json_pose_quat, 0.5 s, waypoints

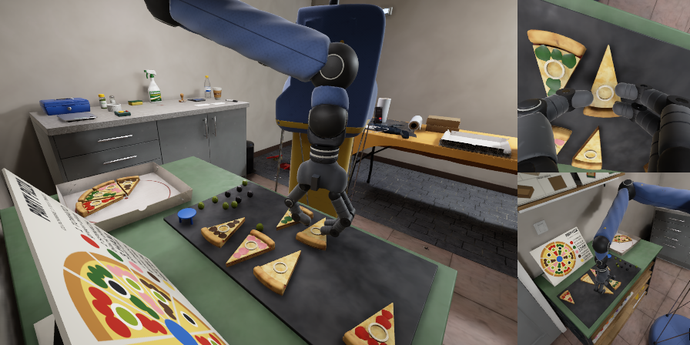R 683 96 33, 1 3 -100, 18 98 3, 29, tips 0 -26 158, 15 25 160, -15 25 160. Base. Camera 1193 135 394, -85 -32 -41, -36 93 2
{"arm": {"position": [0.683, 0.096, 0.033], "rotation": [0.003, 0.089, 0.996, 0.014], "gripper": 0.029, "thumb": [0.000, -0.026, 0.158], "index": [0.015, 0.025, 0.160], "middle": [-0.015, 0.025, 0.160]}, "base": [0.000, 0.000, 0.000]}

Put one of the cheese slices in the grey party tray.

{"arm": {"position": [0.683, 0.095, 0.019], "rotation": [0.007, 0.089, 0.996, 0.014], "gripper": 0.027, "thumb": [0.000, -0.024, 0.159], "index": [0.015, 0.023, 0.160], "middle": [-0.015, 0.023, 0.160]}}
